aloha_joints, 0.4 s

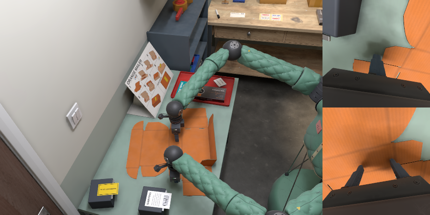R joints 109 27 -112 84 -72 80 -128, 890 -96 27, -1 0 -100, -1 -100 0, 76. L joints 105 36 -106 85 -79 86 -133, 894 199 30, 0 4 -100, -1 -100 -4, 0. Torso joints 450. Base. Camera 817 922 1320, 10 -69 -72, -99 -4 -10
[1.835, 0.625, -1.847, 1.488, -1.381, 1.494, -2.329, 0.00, 1.898, 0.476, -1.953, 1.460, -1.256, 1.388, -2.228, 0.69, 0.450, 0.000, 0.000, 0.000]

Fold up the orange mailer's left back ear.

[1.834, 0.626, -1.849, 1.491, -1.386, 1.489, -2.327, 0.00, 1.896, 0.476, -1.954, 1.460, -1.261, 1.381, -2.227, 0.69, 0.450, 0.000, 0.000, -0.001]
